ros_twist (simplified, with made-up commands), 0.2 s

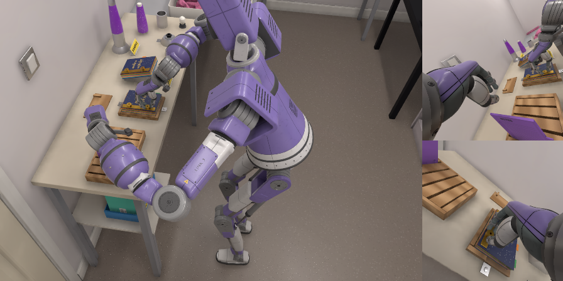R 439 -125 910, 0 0 -100, 100 9 0, 12, tips 14 31 124, 24 59 125, 6 58 125, -10 42 57. L 518 127 1056, 24 -39 -89, -47 75 -46, 13, tips 15 -33 124, 24 -61 125, 7 -61 125, -10 -40 66. Base. Camera 27 939 2012, 8 -64 -77, -99 -15 2

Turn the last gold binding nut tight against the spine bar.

right_twist: {linear: {x: 0.004, y: 0.000, z: 0.004}, angular: {x: 0.03, y: 0.00, z: -2.01}}
right_gripper: {position: 0.000}
right_thumb: {thumb_x: 0.000, thumb_y: 0.000, thumb_z: 0.000}
right_index: {index_x: 0.000, index_y: 0.000, index_z: 0.000}
right_middle: {middle_x: 0.000, middle_y: 0.000, middle_z: 0.000}
right_ring: {ring_x: 0.000, ring_y: 0.000, ring_z: 0.000}
left_twist: {linear: {x: 0.000, y: 0.000, z: 0.000}, angular: {x: 0.00, y: 0.00, z: 0.00}}
left_gripper: {position: 0.013}
left_thumb: {thumb_x: 0.000, thumb_y: 0.000, thumb_z: 0.000}
left_index: {index_x: 0.000, index_y: 0.000, index_z: 0.000}
left_middle: {middle_x: 0.000, middle_y: 0.000, middle_z: 0.000}
left_ring: {ring_x: 0.000, ring_y: 0.000, ring_z: 0.000}
cmd_vel: {linear: {x: 0.000, y: 0.000}, angular: {z: 0.00}}
